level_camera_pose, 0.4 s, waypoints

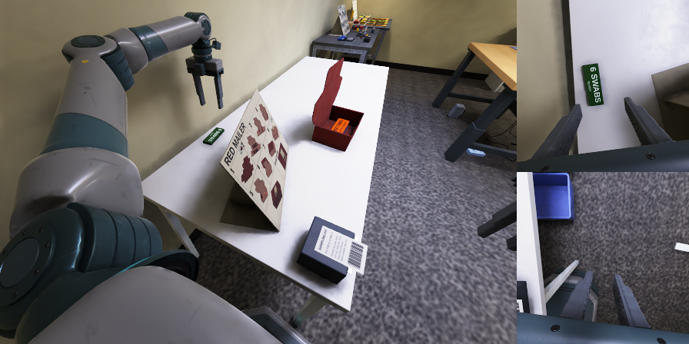R 500 370 177, 0 100 0, 80 0 -60, 36. L -198 357 760, 0 100 -1, 94 0 -35, 75. Base. Head 36 45. Camera 539, 0 71 70, 100 0 0
R625593294500600500580500440036 L450589440500600499594500465075 B500500500 E500500

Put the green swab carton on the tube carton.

L445622443500600500594500465075
